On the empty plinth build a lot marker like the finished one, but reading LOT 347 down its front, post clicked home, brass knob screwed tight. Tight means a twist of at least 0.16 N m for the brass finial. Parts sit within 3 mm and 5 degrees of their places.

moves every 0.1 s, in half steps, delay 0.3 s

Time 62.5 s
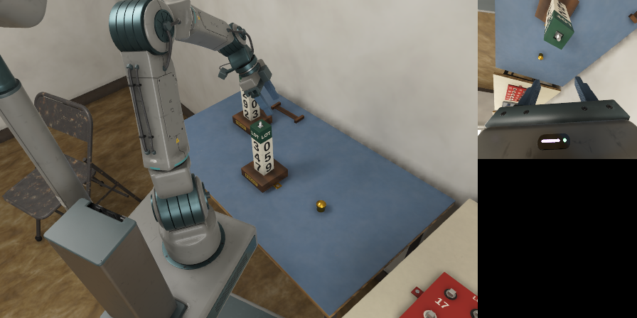C545 R509666470544589490522500598069e448570408

R545504454499464510500
R544516456499462510500
R542530459498460510500
R537540462498462510500
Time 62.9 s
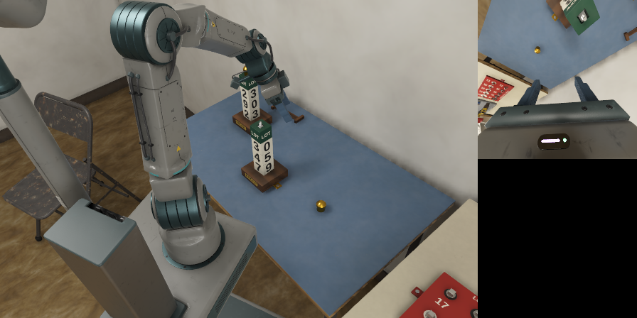C545 R519666460538592502495500600069e453568397

R532548465495462511500
R526554470495460511500
R523560475496460509500
R521562476496460509500
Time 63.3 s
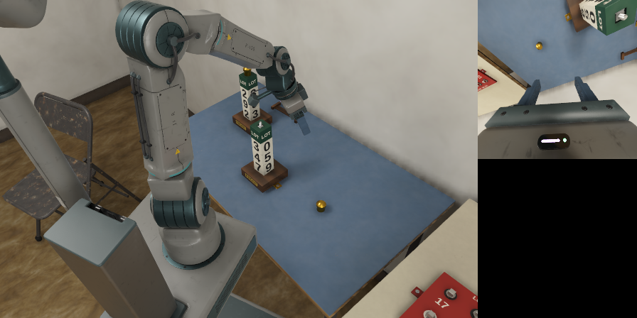C545 R526674452529595510468500595069e456568398

R519562476494460509500
R516564477494462509500
R514566479494462509500
R516566479492460508500
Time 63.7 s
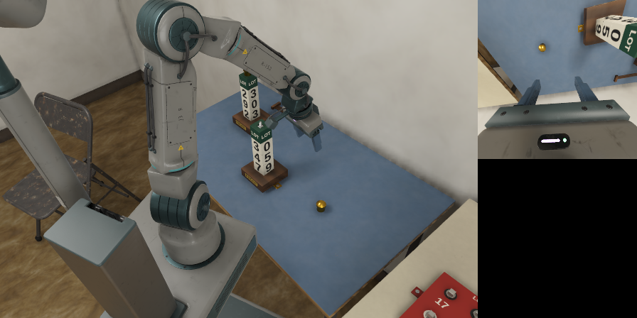C545 R531685448520597514445500584069e461570404

R516564479492460506500
R515564481492460506500
R513564481492460506500
R513566481490462506500
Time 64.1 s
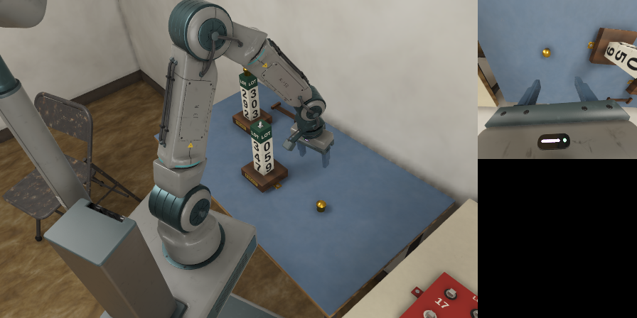C545 R534699443511599513424500565069e473575411

R513566481491462504500
R513566483491462504500
R513566483491462504500
R510556486491468502500
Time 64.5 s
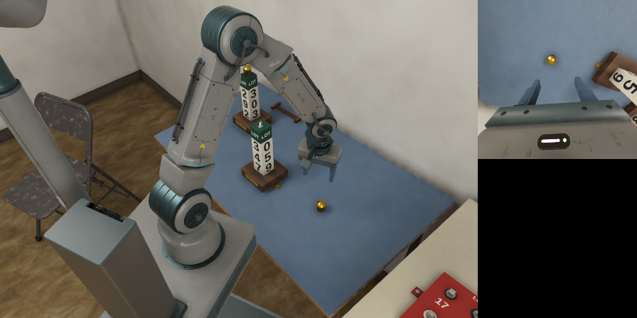C545 R537713439504600508409500541069e486582415

R507544489494476500500
R503528495496484499500
R502516499498490500500
R500508498
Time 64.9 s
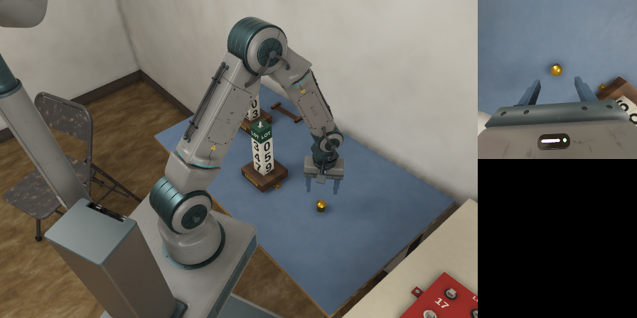C545 R540727436500600502401500515069e499591420

R500502498498498500500
hold
R500500500500500500500
hold
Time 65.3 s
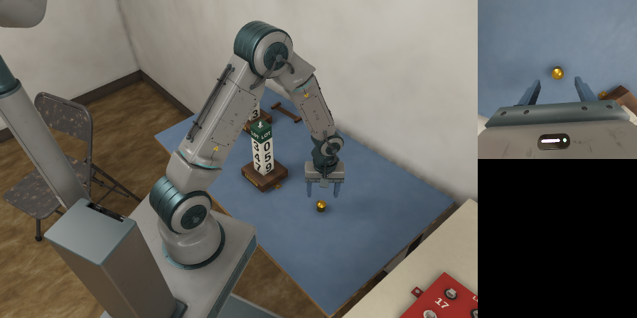C545 R540729435500600501401500511069e501593421

R500500500
hold
hold
R500524502500500500495
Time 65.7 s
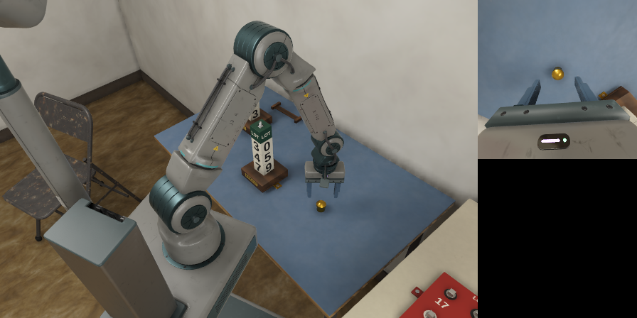C545 R540729435500600501401500510069e501593421

R499550504
R499568504
R501568504
R501554504
R500536502500500500460
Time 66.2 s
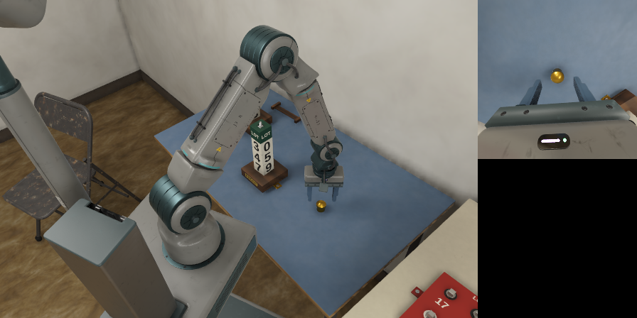C545 R540736436500600501401500511064e504596422

R500516500500500500460
R500504500502500500466
R500502500
R500502500500500500500
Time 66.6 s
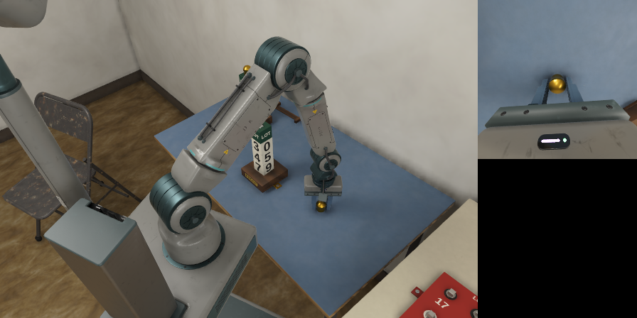C545 R540746436500600501401500510031e511605425

hold
hold
R500482500e487486503
R500460500500498500500e471470501
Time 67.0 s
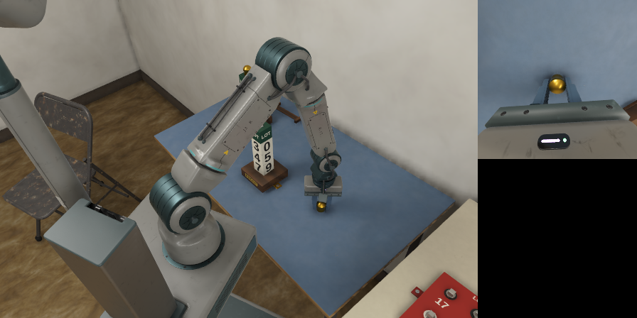C545 R540746436500600501401500510031e511605425

R497428505500488500500
R490408508500478500500
R486398515500470500500
R481398518500466500500
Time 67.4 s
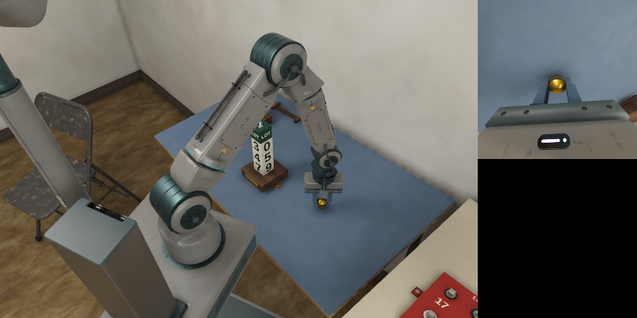C545 R540738437500600501400500507031e506599424

R478400521500464500500
R478402523500462500500
R475404525500462500500
R475404527500464500500
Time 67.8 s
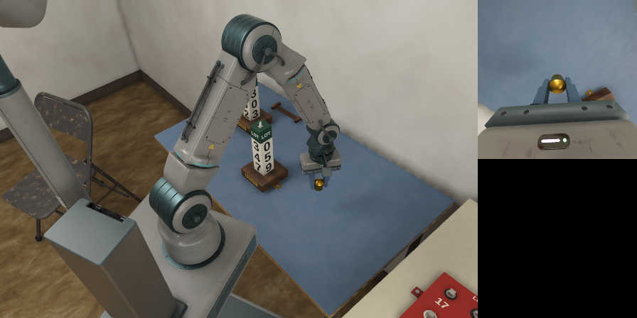C545 R536717440500600501401500483031e492585418

R472406528500464500500
R472406530500464500500
R467410533500464500500
R461416538500464500500
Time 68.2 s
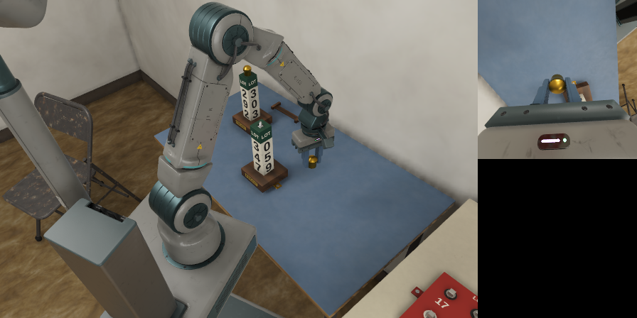C545 R531699445500600501408500460031e482578412

R451436547500464500500
R441458559500464500500
R433480567500464500500
R428494570500464500500
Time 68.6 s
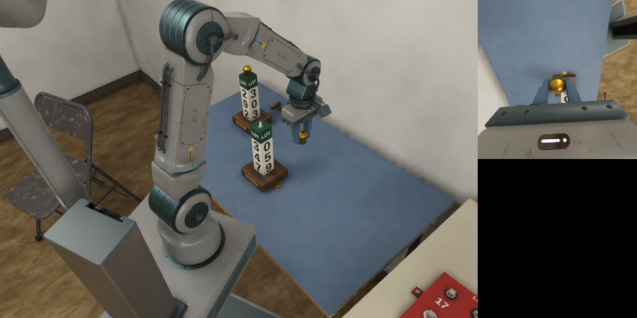C545 R523681452500600501422501438031e471572404

R428500572500464500500
R430502571500464500500
R439502559500470500500
R451504545500476500500
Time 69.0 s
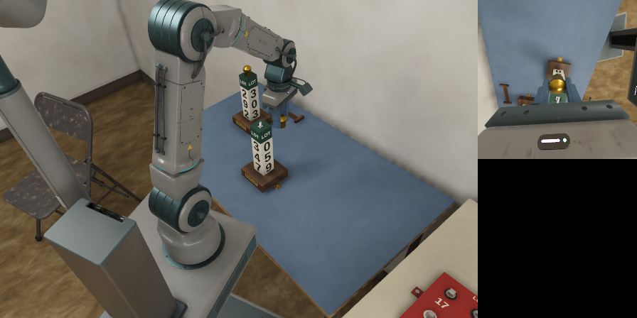C545 R507677468500600501444501417031e465572406

R470506529502484500500
R483508516502490500500
R495506505
hold
